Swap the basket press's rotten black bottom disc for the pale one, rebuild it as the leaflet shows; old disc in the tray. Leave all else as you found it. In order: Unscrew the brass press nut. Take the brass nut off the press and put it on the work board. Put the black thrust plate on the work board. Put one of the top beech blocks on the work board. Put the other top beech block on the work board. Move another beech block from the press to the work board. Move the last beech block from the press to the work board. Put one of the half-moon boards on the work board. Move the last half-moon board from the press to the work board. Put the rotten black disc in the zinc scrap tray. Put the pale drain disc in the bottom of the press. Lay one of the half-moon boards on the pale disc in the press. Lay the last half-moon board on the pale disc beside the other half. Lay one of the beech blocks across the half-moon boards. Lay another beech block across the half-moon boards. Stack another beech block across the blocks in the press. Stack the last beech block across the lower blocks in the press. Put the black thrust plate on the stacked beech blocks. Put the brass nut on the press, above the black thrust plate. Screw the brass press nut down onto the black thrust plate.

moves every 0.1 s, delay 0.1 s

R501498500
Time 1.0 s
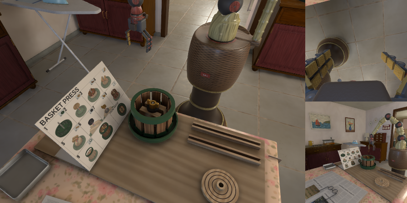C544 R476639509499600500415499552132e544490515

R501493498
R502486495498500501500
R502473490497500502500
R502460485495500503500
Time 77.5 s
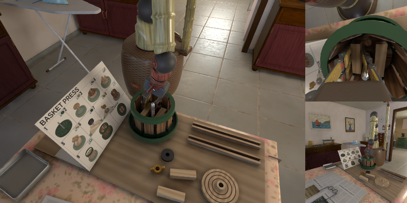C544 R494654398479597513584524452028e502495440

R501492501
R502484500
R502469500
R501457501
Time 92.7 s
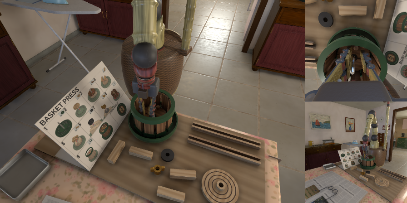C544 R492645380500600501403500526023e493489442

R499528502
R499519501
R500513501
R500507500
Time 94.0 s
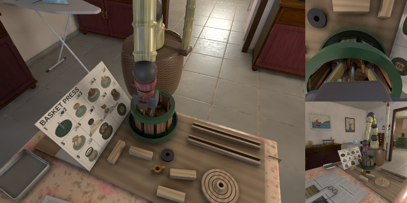C544 R492658380500600500403500526016e493498432

hold
hold
hold
hold
R500491501
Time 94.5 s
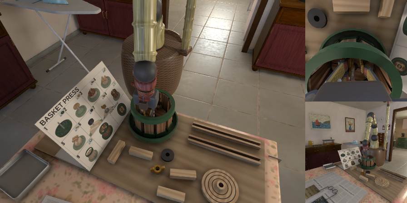C544 R492658380500600500403500526015e493498432

R499482500
R499466500
R499454501
R500445500
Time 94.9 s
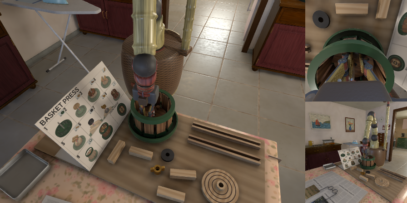C544 R491646379500600500403500526015e493491440

R500443500
R503446497
R508453493
R521470484501499500500
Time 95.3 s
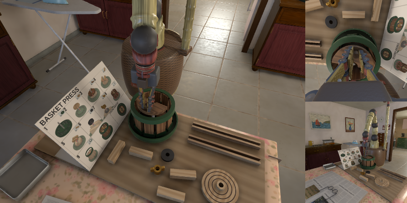C544 R492628379500600500403500526015e493484450

R533485474501498500500
R542497468
R545501466500498499500
R545501467499497499500
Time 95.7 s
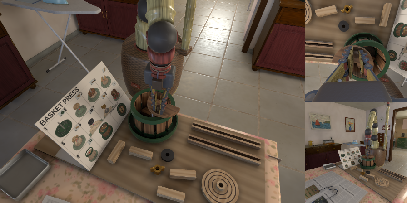C544 R506623368499600502403499524015e498484447

R545502468
R543508469499498499500
R541517470499498499500
R534530475499497499500
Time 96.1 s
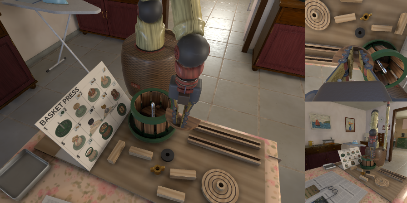C544 R524625354499600502402499521015e506490436

R528541480
R521549486499498499500
R517551489499498499500
R512552493
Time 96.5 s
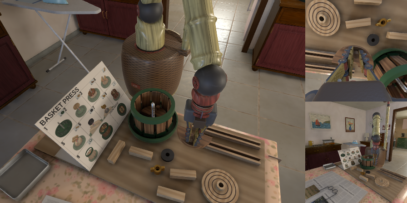C544 R535643346500600502402499518015e514502423

R508551495
R503543499
R500533501
R498520502
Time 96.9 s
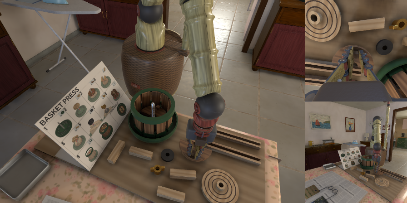C544 R538662343500600502401500517015e518516413

R498512502499499500511
hold
R500500501
hold
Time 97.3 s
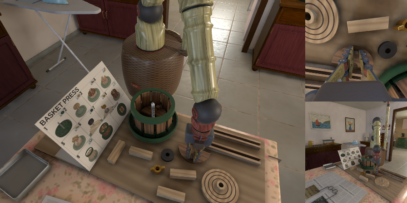C544 R538667343500600501401500516015e519519411

hold
hold
hold
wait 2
R500490502
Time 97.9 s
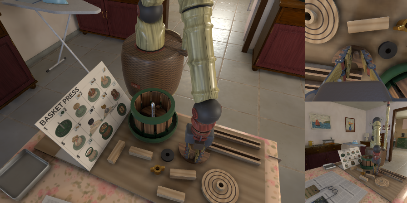C544 R538667343500600501401500516026e519520411

R499479502500501500497
R497462504500502500500
R494451510500504500500
R488446520500507500500
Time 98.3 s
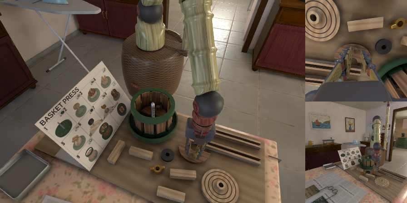C544 R538658344500600501402500518026e518515414

R483450529500511500500
R479454535501513500500
R478458537501514500500
R475466542501515500500
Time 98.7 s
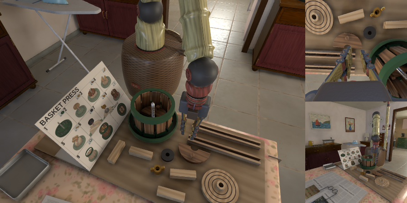C544 R531638356501600500405501532023e512499428

R472475547501515501500
R469486551501515501500
R469494552501514501500
R468500553501514500500
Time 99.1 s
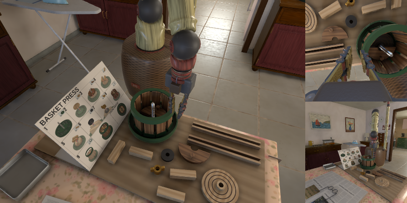C544 R520630374501600499414501551023e505487445

R469500552501514500500
R471500548501513501500
R475500542501511501500
R483500531501508501500
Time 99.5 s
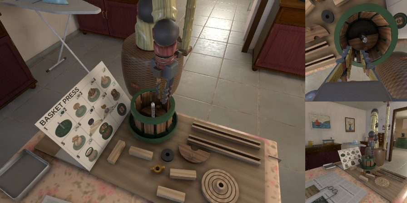C544 R507630396501600500426501567023e498480462

R489500520501505501500
R495500510e499497498
hold
hold
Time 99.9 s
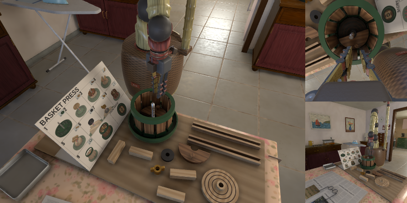C544 R504631401500600500429500571023e497479465

hold
hold
hold
R499505501
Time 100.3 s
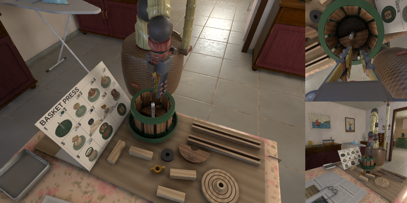C544 R504631401500600501429500571023e498479464

R500513501
R500525502
R501533502
R500538503
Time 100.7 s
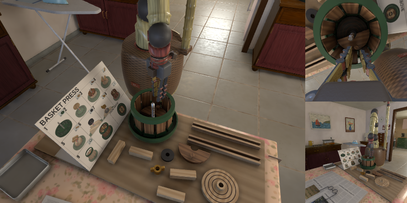C544 R504640401500600501429499571023e498483456

R500537503
R500531504
R501524503
R500516502
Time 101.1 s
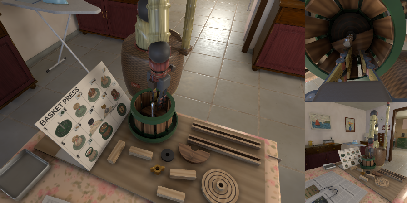C544 R504654401500600501429499571023e500490445

R500511503
hold
R500500501
hold
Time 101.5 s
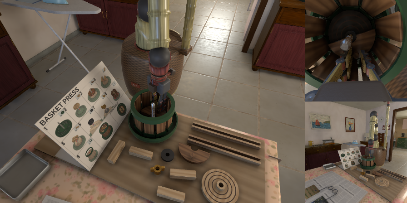C544 R504657402500600501429500571023e500492443

R500499501500500500486
hold
hold
hold
hold
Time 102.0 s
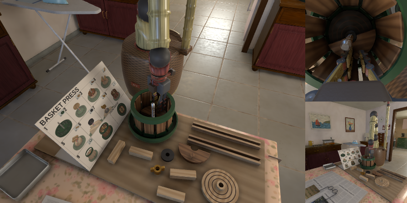C544 R504657401500600501429499571017e500492443

hold
hold
R499498501500500499493
hold
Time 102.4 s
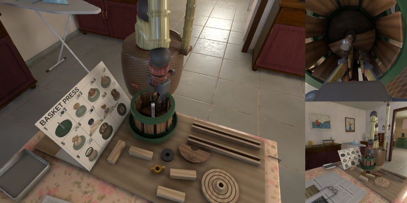C544 R504657402500600501429499571015e500492443

hold
hold
R500491502
R500482502
R500466501
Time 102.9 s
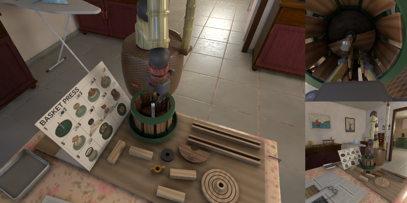C544 R504656402501600501429500571015e499490445

R500453501
R500443501
R499441500
R498446495
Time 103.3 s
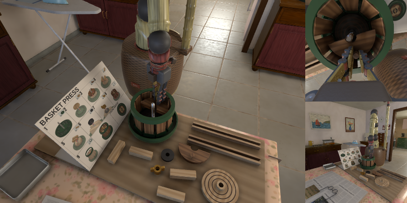C544 R504640402501600500429500571015e498482457

R495455487
R489471472500499500500
R484487457
R481498448500498501500
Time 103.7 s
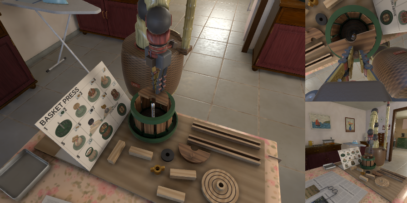C544 R501622394501600501429500570015e496477463

R480501445500498501500
R480501446499498501500
R480500448498498500500
R479499447498498500500
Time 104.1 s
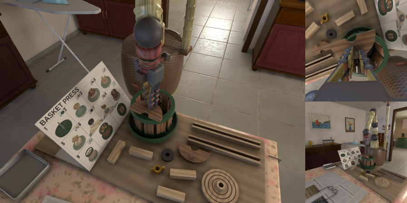C544 R494623374501600502427499568015e494482450

R479501447
R480507446499498501500
R482514449
R484527458499498500500
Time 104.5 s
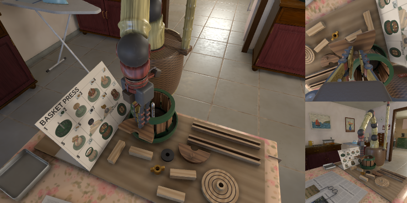C544 R486624352501600502425499567015e491490434

R487539466498498500500
R490549476498498500500
R492552481498498500500
R495553487
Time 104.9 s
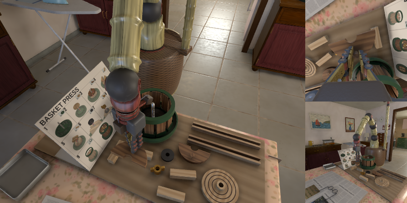C544 R480642336501600502424499564015e487508415

R497552492
R498544497499499501500
R499534501
R500521502
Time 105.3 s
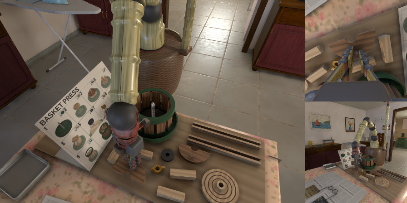C544 R478662332500600502422499563015e486520406

R501512503499500500510
R500504501
R500501502
hold
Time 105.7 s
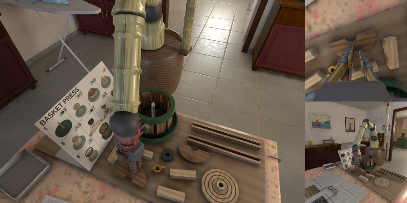C544 R479667332500600501422500563016e486523405

hold
hold
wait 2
R500490501
R500480502500500500516
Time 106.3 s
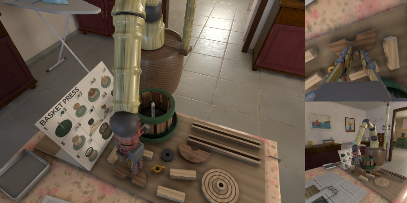C544 R479667332500600501422500563025e486522406

R501464504
R502454509500501500500
R505449518
R508451529500502500500
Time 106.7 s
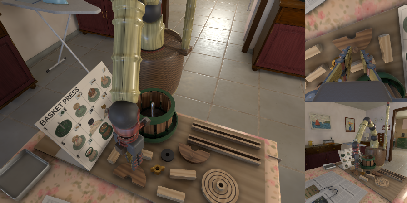C544 R479653334500600500423500564028e487510413

R511454536500502500500
R512457538500502500500
R514464542501503500500
R515472547
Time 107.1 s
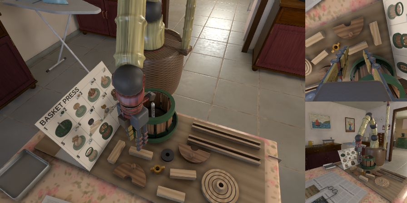C544 R484636348500600499425500566041e490495430

R516483552501503499500
R517492555
R517498556501502500500
R517500555502502500500
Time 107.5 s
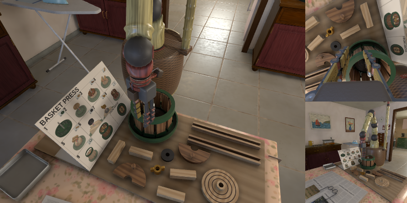C544 R490630366501600499427501568041e492487442

R515500550501502500500
R513500543501502500500
R509499531
R506499520501501499500
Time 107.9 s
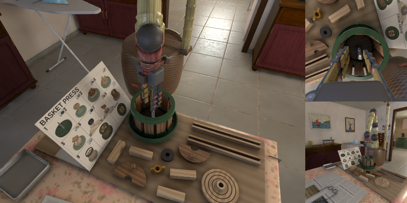C544 R496631386500600500429500570041e495482454

R503499509
hold
hold
R499498502
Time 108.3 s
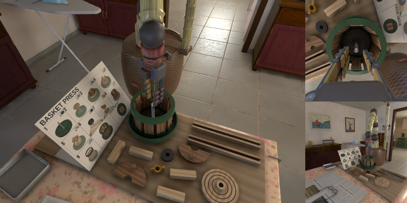C544 R498631390501600500429500571041e496481457

hold
R499503502
R500512502
R500524502
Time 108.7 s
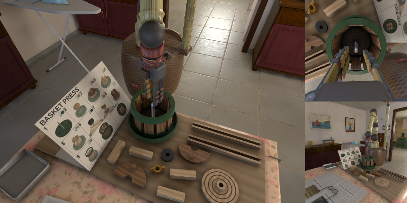C544 R498631391501600500429500571041e496481457

R500534501
R500540501
R500542503
R500539503
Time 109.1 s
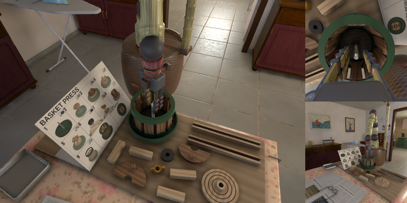C544 R498647390501600501429500571041e496490444

R499534502
R499526502
R500517501
R500509502
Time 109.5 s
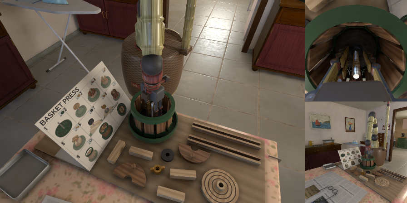C544 R498659391501600501429500571041e496496436

R500503502
hold
hold
R500498501500500500479
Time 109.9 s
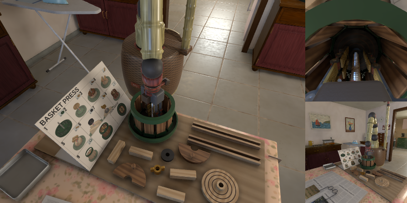C544 R498662391501600501429500571041e496498434

hold
hold
hold
hold
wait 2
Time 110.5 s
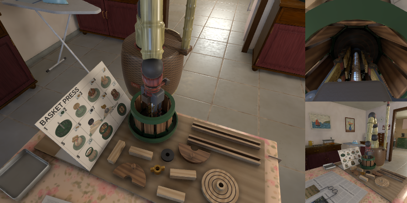C544 R498662391501600501429500571030e496498434

hold
hold
hold
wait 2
R499491501
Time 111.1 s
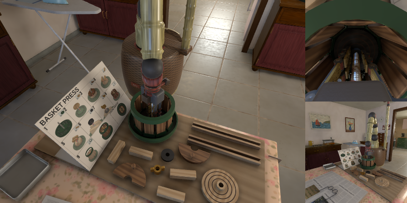C544 R498662391501600501429500571029e496498434

R499482501
R500466500
R500454501
R500444500
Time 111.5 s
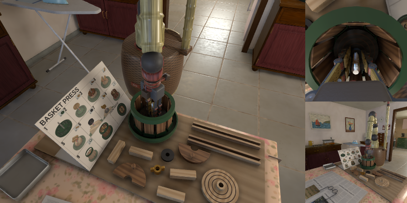C544 R498653391501600500429500571029e496494439

R499441501
R499439499
R497442498501501500500
R490451489501503500500
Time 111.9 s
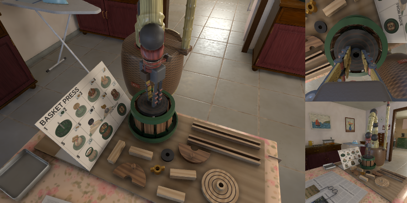C544 R498627390501600500429500571029e495480460

R481464480500506500500
R470481468500509500500
R463495461500511501500
R460502458500512501500
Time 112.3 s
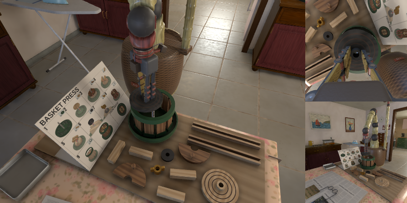C544 R487618379501600501438500578029e492480456

R460503458500512501500
R460502459499512501500
R461502460499512501500
R461502459499512501500
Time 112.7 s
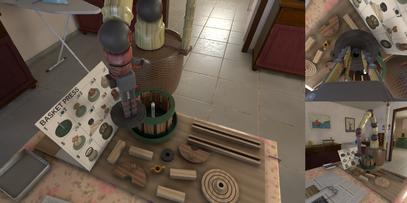C544 R473620364501600502450499587029e487484446

R461503458499512501500
R460503457499512501500
R460503457499512501500
R460502458499512501500
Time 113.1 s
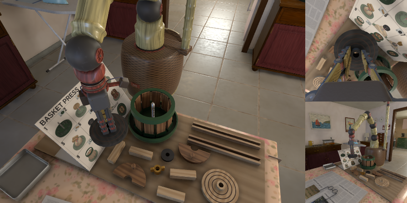C544 R457622346501600502465499594029e479493432

R460502459499512501500
R461502459498512501500
R461502459498512501500
R461503458499512501500
